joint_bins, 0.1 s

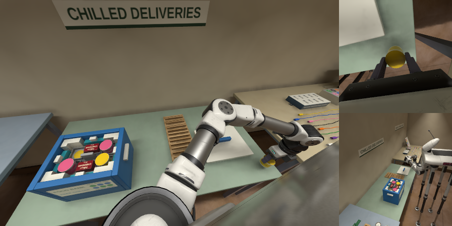R joints 51 97 107 75 79 77 -111, 277 -611 74, 1 0 -100, -22 -98 -1, 51. Torso joints 604. Base. Camera 245 -32 659, 66 -28 -70, -39 -92 0

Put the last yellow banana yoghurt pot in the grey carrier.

115 134 125 145 126 129 125 114 128 128 128 128
